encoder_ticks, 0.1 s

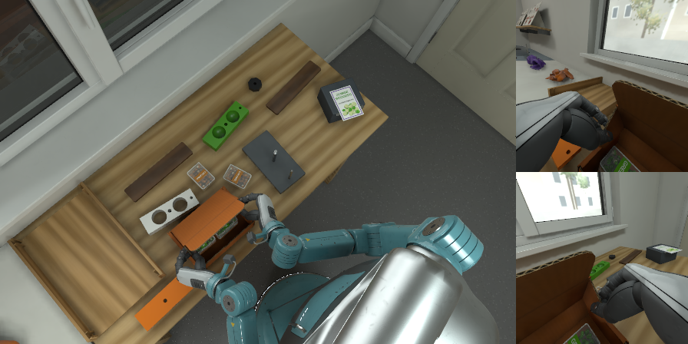R joints 16 6 -53 110 -41 -88 125, 463 -42 138, 65 37 -67, 49 -87 -1, 0, tips 17 40 124, 19 56 126, 5 53 125. L joints 1 13 -31 122 -34 -74 112, 463 154 140, 65 -37 -66, -48 -88 1, 0, tips 16 -40 124, 23 -56 126, 4 -51 125. Torso joints 360. Base. Camera 257 155 1319, 20 -25 -95, -69 -72 4
2225,2116,1448,3295,1583,1052,3473,0,17,40,124,19,56,126,5,53,125,2064,2195,1693,3440,1661,1206,3325,0,16,-40,124,23,-56,126,4,-51,125,360,0,0,2048

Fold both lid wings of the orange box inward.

2224,2126,1452,3305,1603,1064,3464,0,16,45,122,20,50,124,5,50,124,2064,2206,1699,3444,1688,1212,3314,0,16,-46,122,22,-50,124,4,-50,124,360,0,0,2048
